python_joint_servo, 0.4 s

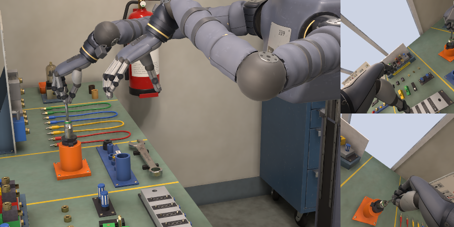R joints 79 39 -77 89 43 -73 57, 678 -210 229, 11 -8 -99, 99 -9 11, 0, tips 16 40 124, 21 49 125, 3 54 126, -12 47 122, -28 49 109. L joints 86 37 -67 112 59 -98 66, 542 117 334, 0 0 -100, -100 0 0, 96, tips 15 12 123, 21 -106 124, 4 -106 125, -13 -107 122, -28 -104 102. Torso joints 689. Base. Camera 776 1385 697, -23 -92 -31, -97 25 -2
right.servo_j([1.381, 0.684, -1.348, 1.559, 0.756, -1.282, 0.993])
right.gripper.move(0.000)
right.move_thumb(0.016, 0.040, 0.124)
right.move_index(0.021, 0.049, 0.125)
right.move_middle(0.003, 0.054, 0.126)
right.move_ring(-0.012, 0.047, 0.122)
right.move_little(-0.028, 0.049, 0.109)
left.servo_j([1.506, 0.643, -1.171, 1.955, 1.033, -1.706, 1.160])
left.gripper.move(0.096)
left.move_thumb(0.015, 0.012, 0.123)
left.move_index(0.021, -0.106, 0.124)
left.move_middle(0.004, -0.106, 0.125)
left.move_ring(-0.013, -0.107, 0.122)
left.move_little(-0.028, -0.104, 0.102)
torso.move(0.689)
base.move(0.000, 0.000, 0.000)

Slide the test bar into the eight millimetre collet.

right.servo_j([1.330, 0.679, -1.384, 1.549, 0.704, -1.226, 1.037])
right.move_thumb(0.016, 0.047, 0.122)
right.move_index(0.020, 0.046, 0.124)
right.move_middle(0.004, 0.050, 0.124)
right.move_ring(-0.012, 0.048, 0.122)
left.servo_j([1.505, 0.644, -1.172, 1.957, 1.032, -1.706, 1.161])
